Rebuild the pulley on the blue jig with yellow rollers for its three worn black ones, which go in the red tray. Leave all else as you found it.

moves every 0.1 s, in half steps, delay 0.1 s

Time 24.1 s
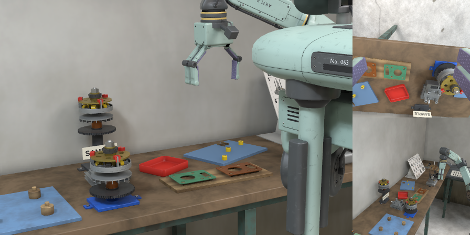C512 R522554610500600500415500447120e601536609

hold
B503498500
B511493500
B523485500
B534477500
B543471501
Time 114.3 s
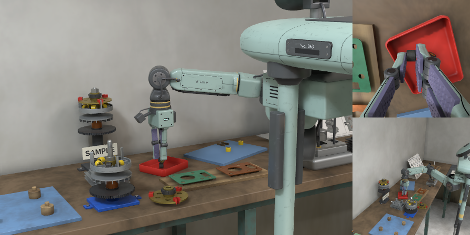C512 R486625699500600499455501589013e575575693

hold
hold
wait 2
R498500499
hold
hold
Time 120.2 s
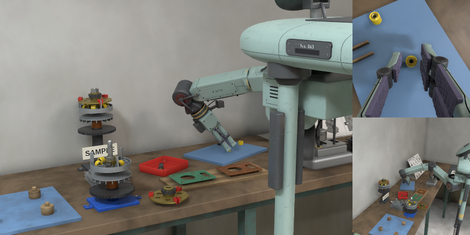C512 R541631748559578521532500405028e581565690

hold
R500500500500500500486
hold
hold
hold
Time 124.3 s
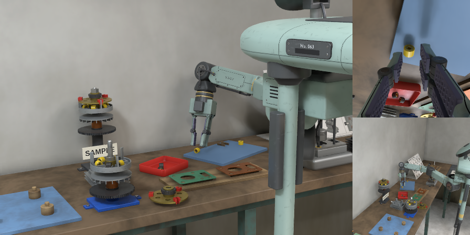C512 R517627747489595470594501467026e577579694

R493498495521408496500
R496500494522404499500
R496500494523402503500
R500498496523404508500
R502500496519406513500
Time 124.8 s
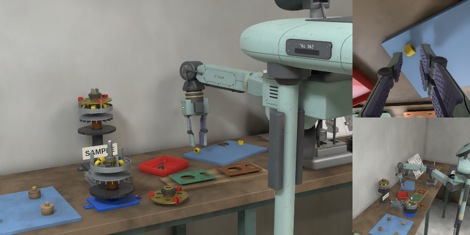C512 R516627746506599489588500548026e579575693

R502500496516412514500
R501500498510432511500
R499500497507454510500
R501500498502478505500
hold
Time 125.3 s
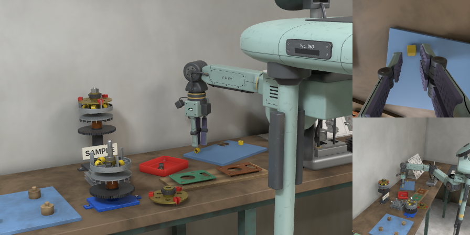C512 R516627745500600500552500586026e588576692

R500500500500500500500
hold
hold
R499508502
R498516504
R499520502
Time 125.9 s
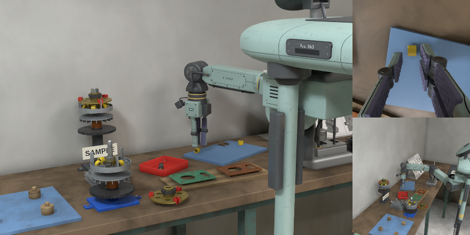C512 R516628746500600500552500586026e588577692

R500516500
R502510501
hold
hold
R500500500500500500481
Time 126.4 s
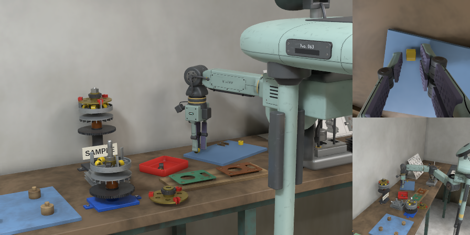C512 R516631746500600500552500586026e588578692

hold
hold
hold
hold
hold
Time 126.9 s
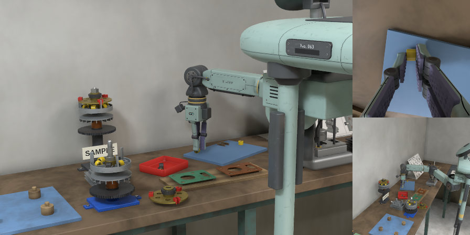C512 R516631746500600500552500586014e588578692

hold
hold
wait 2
R500484500
R497466497
R488440477500492500500
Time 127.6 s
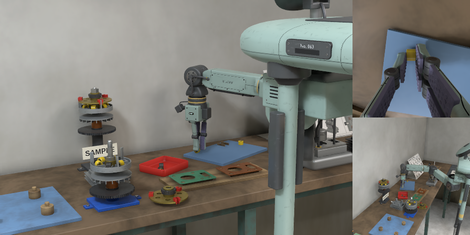C512 R516629746500600500552500586013e588576692

R476424455500484500500
R462420428500476500500
R454432412498472499500
R446444400498468499500e488478497
R446454395498466499500
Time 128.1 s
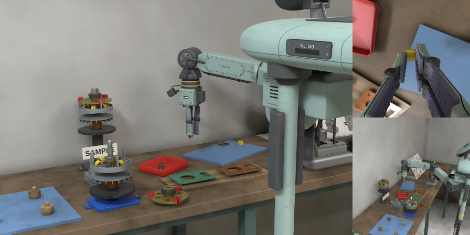C512 R508611730500600500536500593013e587567690

R443460392498466499500
R443464392500466500500
R442466389499466502500
R441468387497464501500
R441472387498464499500
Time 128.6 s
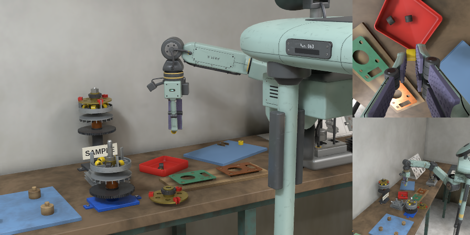C512 R494602702500600500506500600013e579562690

R440474388498464499500
R440476388498464499500
R442476389497466501500
R441478387499466502500
R440480388500466500500
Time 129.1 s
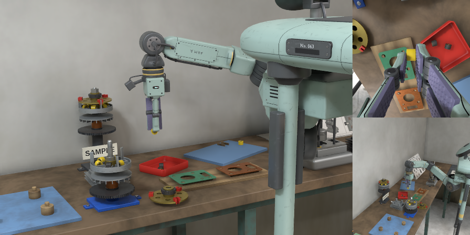C512 R479595674500600500475500597013e563557688

R441484387500470500500
R440488388497476501500
R446496395497486501500
R450504404
R464516432500498500500
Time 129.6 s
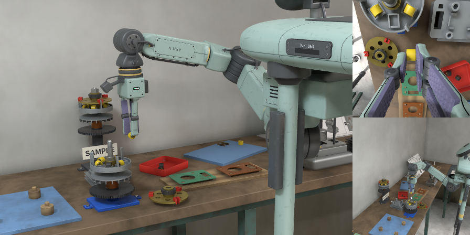C512 R465592646501600500456501590013e542553682

R479520463
R491516485
hold
hold
hold
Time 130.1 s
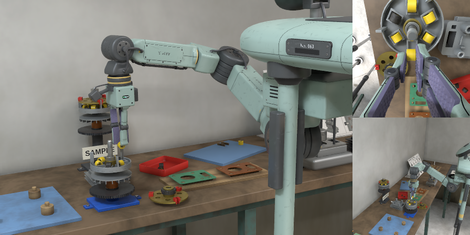C512 R461595638501600500455501590013e538553680

hold
hold
R501500503
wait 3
R500510500
R500520500
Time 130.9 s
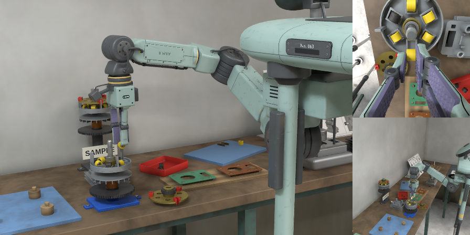C512 R461596639501600500455501590013e538554681

R500532500
R500538500
R500534500
R500524500
R500518500
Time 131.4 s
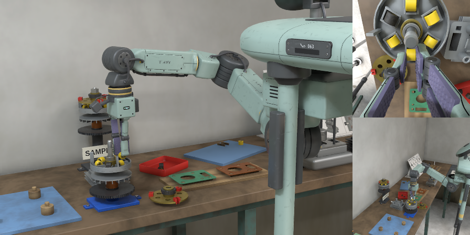C512 R461604639501600500455501590013e538557682

R500516500
R500510500
hold
hold
R500500500500498500510
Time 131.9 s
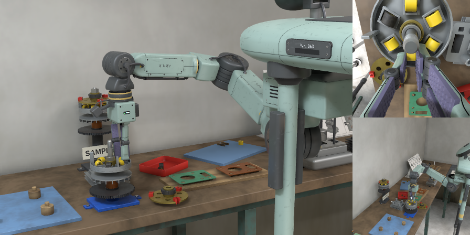C512 R461606639501600500455501590013e538558683

R500500500500498500504
R500496500
R500484500
R500468500500502500500
R500450500500508500500e498480490
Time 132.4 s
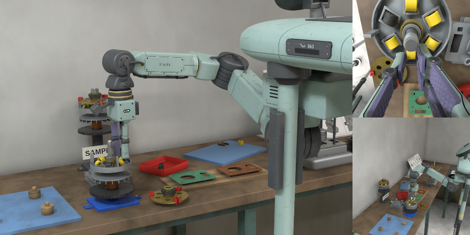C512 R461603639501600500455501589017e538557682

R499436497500520500500e498472486
R493434490500550500500
R488440484500582500500e489460475
R485456478500604500500e484470478
R485470478500614500500e479488484
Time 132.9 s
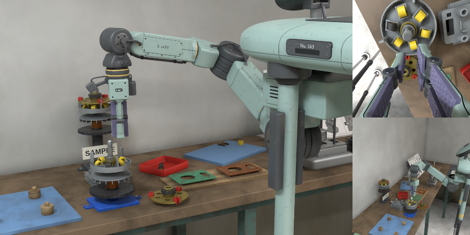C512 R459588636500600499505501600017e536548677

R485482478500618500500e479490484
R484488476500616500500e478496486
R484492476500618500500e477498488
R484498476500614500500e479498489
R484506478500608500500e477506492
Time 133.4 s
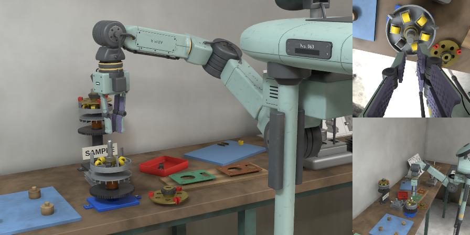C512 R455585630500600500588500547017e531547674

R485518478500596500500e479508493
R487538481498570499500
R489554484500542500500
R493554490500518500500
R498544495
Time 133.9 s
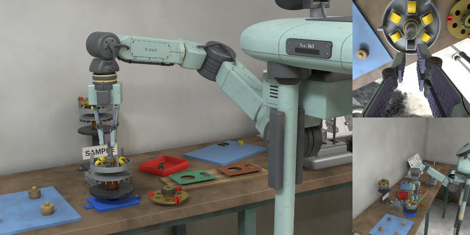C512 R452595625500600500600500495017e527549673

R499524497
R500508500
hold
hold
R499510502
R499520502
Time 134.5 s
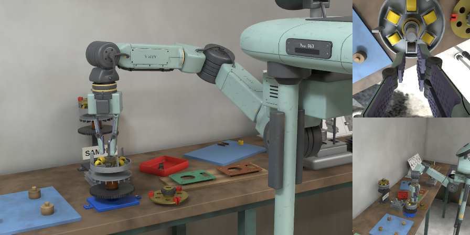C512 R452599625500600500600500495017e527551674

R501530503
R502534501
R501530498
R499520497
hold
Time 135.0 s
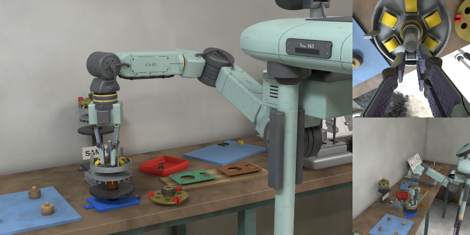C512 R452606625500600500600500495017e527554675

hold
hold
R502500501500500500490
hold
hold
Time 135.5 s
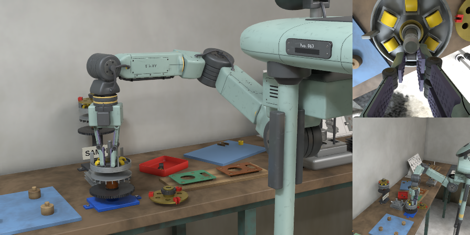C512 R452606625500600500600500495014e527554675

hold
hold
hold
hold
hold
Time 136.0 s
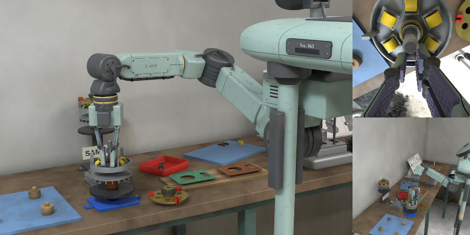C512 R452606625500600500600500495013e527554675

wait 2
R500486500
R500470500
R498454499
R499446502
R502430505e505478489
R508416517
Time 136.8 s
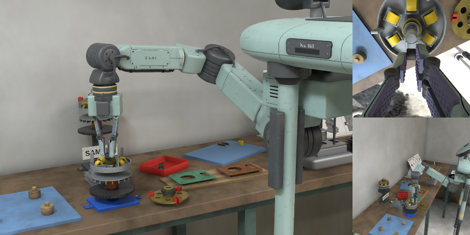C512 R452596626500600500600500495013e528549673

R520418539
R533432565
R545468592
R552504606
R556534612e579536550
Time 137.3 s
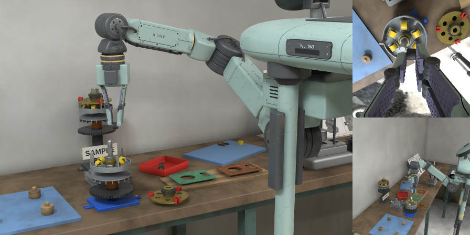C512 R459581640499600500600501495013e540546678

R555550609e578544547
R551560603e574546541
R550564601e572546536
R549566598
R550570601
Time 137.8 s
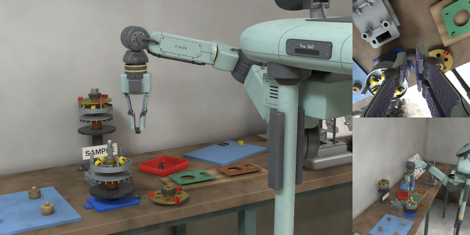C512 R472594667500600500600500495013e559558688

R548572600
R547570597
R549572598
R549570598
R547566593
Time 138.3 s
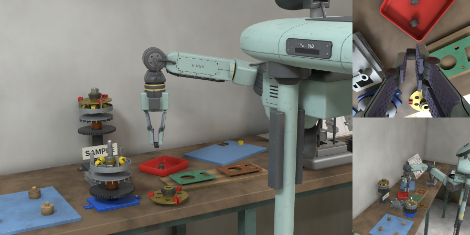C512 R485613693500600499600500495013e575570692

R544560585502502501500
R532544562
R518526539
R509514519
hold
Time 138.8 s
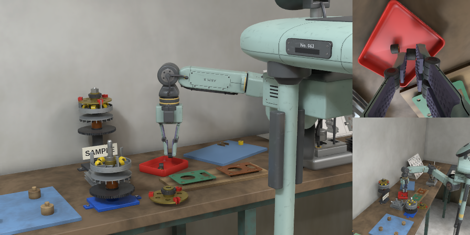C512 R493625709499600500600500494013e581576693

hold
hold
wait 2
R498498499
hold
hold
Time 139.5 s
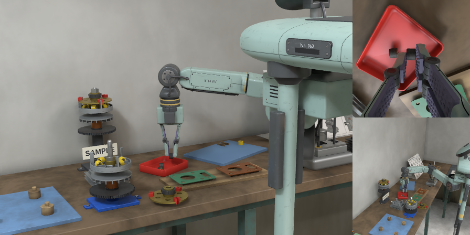C512 R493625710500600500600500494013e581576693

hold
R490500509
R478500516e474508504
R471500522
R472502523
R483500514
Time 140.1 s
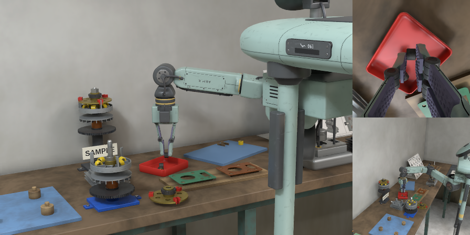C512 R488625714500600499600500494013e575577694

hold
hold
hold
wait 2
R501502503
hold
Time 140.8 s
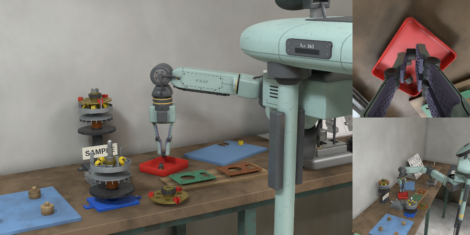C512 R487625714500600500600500494013e574576694

hold
hold
R500510500
R500520500
R500530500
R500532500
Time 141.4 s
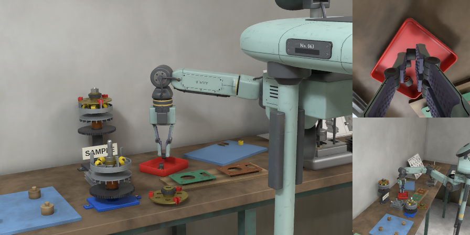C512 R487628714500600500600500494013e574578694

R500528500
R500518500
hold
hold
R500502500500500500510
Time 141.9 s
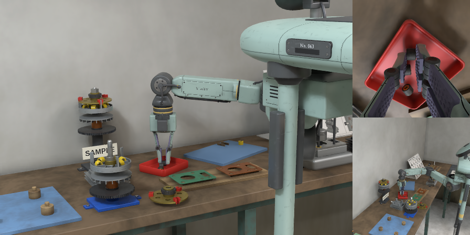C512 R487632714499600500600501494013e575580694

R500502500500500500509
hold
hold
R501498498
R500484500
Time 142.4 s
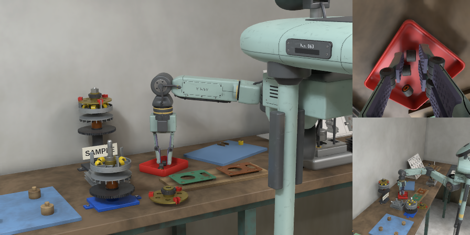C512 R487633714499600500600501494022e575580694

R502466501
R511440509504510500500
R527422523512522499500
R552420545519538495500
R574432561526550492506
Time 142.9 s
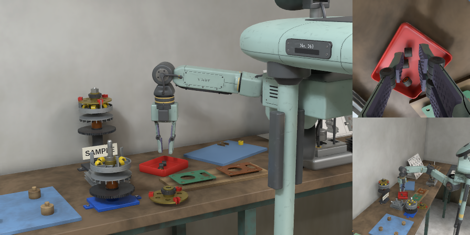C512 R491619718500600505599501484022e578571692

R591446575530560487500
R600460581531562485500e531456483
R602470582530564482500e517464486
R603478583528564477500e502472490
R602482582525564474500
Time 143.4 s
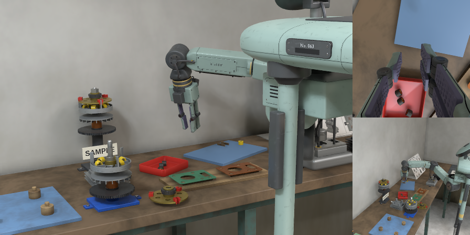C512 R514608737521594525577500436028e585560688

R602488582524564471500
R603496583519560471500
R604506581515556472500
R602522580510542478500
R593542576505528483500
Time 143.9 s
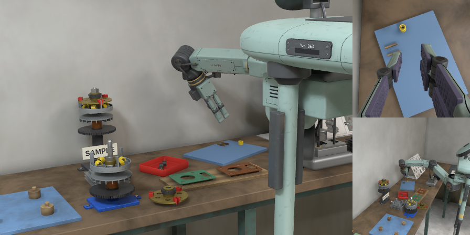C512 R541606758555581520534500406028e577560689

R572566560
R553584543502504496500
R529578524
R511554509
R501526503
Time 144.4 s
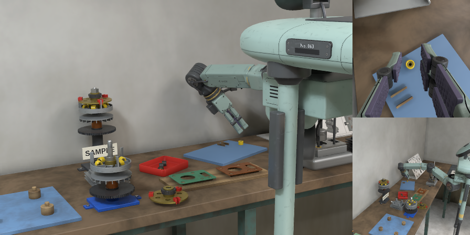C512 R555622770560578516525500403028e577570692

hold
hold
hold
R498510499
R498518499
R498528499
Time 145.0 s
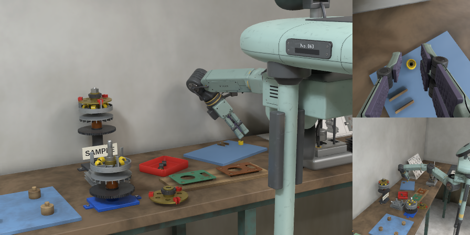C512 R555626770560578516526501403028e578571692

R499528502
R499524502
R500516500
hold
hold
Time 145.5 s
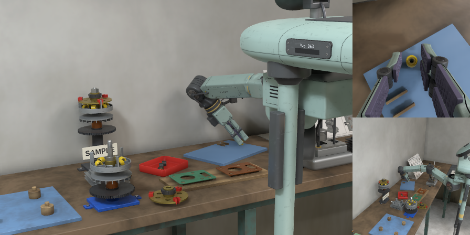C512 R555631770560578517526501403028e578574693

R500500500500500500486
hold
hold
hold
hold
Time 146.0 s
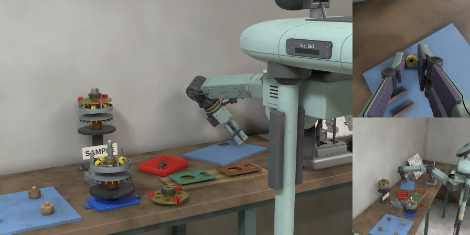C512 R555631770560578517526501403017e578574693

hold
R495490496500498500500
R487480490500492500500
R467480477500482500500
R446492463500472500500
